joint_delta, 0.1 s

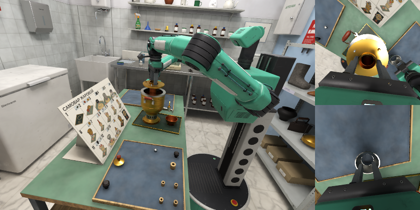R joints 107 47 -111 107 -81 78 -21, 563 -236 89, 0 1 -100, -98 21 1, 27. L joints 121 16 -103 89 120 -87 87, 561 0 276, 0 0 -100, 32 -95 0, 55. Torso joints 535. Base. Camera 557 852 541, -3 -90 -44, -100 0 8

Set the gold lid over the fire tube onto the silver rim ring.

L497501499505496504503490 B500500500
